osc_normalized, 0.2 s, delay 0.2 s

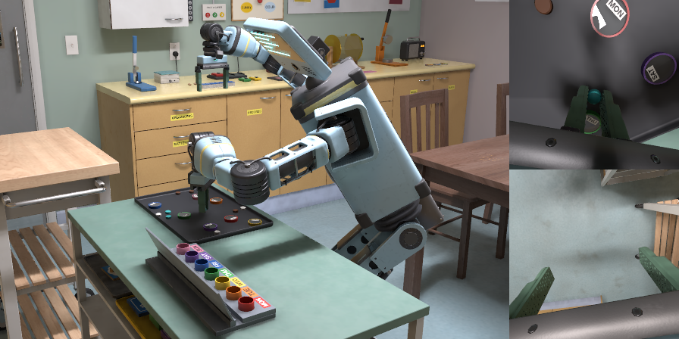R 524 -342 334, 1 0 -100, 76 65 1, 110. L 488 205 42, 1 1 -100, 18 98 1, 17. Base. Camera 223 1935 702, 6 -95 -29, -100 -6 0

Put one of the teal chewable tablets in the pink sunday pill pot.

[0.000, 0.000, 0.000, 0.000, 0.000, 0.000, -1.00, 0.016, 0.301, 0.045, 0.000, 0.000, 0.000, 0.76, 0.000, 0.000, 0.000]
